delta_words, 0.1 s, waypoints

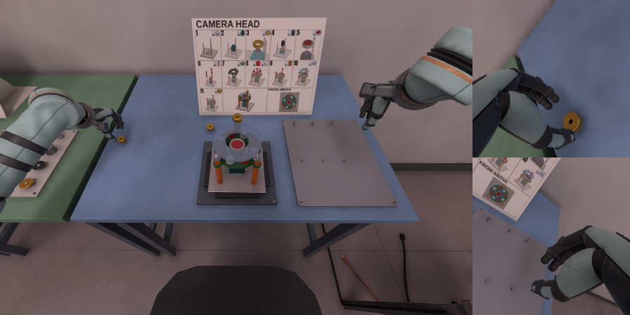R 286 305 317, 0 100 0, 35 0 94, 23, tips 13 22 105, 20 57 105, 5 57 105. L -382 468 429, 0 100 0, -1 0 -100, 39, tips 13 -13 105, 20 -64 105, 5 -65 106. Base. Head 0 48. Camera 509, 0 82 58, 100 0 0

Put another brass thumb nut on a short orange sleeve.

R right 1 down 1t500500500i500501500m500501500 L right 1 near 1 open 1t500501500i501500500m500500500 B500500500 E498495
